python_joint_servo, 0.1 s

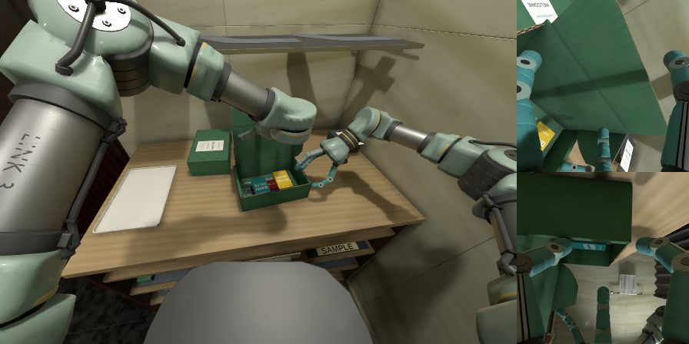R joints 89 43 -94 75 -70 88 7, 541 -163 108, -17 71 -69, -95 6 30, 84, tips 0 -48 146, 44 26 146, -44 26 147. L joints 123 -2 -121 98 -150 98 90, 622 -9 257, 87 24 -44, 42 11 90, 142, tips 0 82 147, 71 -41 146, -71 -40 147. Torso joints 258. Base. Head 0 43. Camera 106 -1 518, 73 0 -68, 0 -100 0
right.servo_j([1.549, 0.758, -1.633, 1.301, -1.214, 1.536, 0.130])
right.gripper.move(0.084)
right.move_thumb(0.000, -0.048, 0.146)
right.move_index(0.044, 0.026, 0.146)
right.move_middle(-0.044, 0.026, 0.147)
left.servo_j([2.154, -0.041, -2.104, 1.707, -2.621, 1.717, 1.578])
left.gripper.move(0.142)
left.move_thumb(0.000, 0.082, 0.147)
left.move_index(0.071, -0.041, 0.146)
left.move_middle(-0.071, -0.040, 0.147)
torso.move(0.258)
base.move(0.000, 0.000, 0.000)
head.move(0.001, 0.751)

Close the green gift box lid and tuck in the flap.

right.servo_j([1.535, 0.740, -1.649, 1.271, -1.216, 1.560, 0.121])
right.gripper.move(0.094)
right.move_thumb(0.000, -0.064, 0.147)
right.move_middle(-0.044, 0.026, 0.146)
left.servo_j([2.112, -0.044, -2.126, 1.682, -2.654, 1.699, 1.594])
left.move_thumb(0.000, 0.083, 0.147)
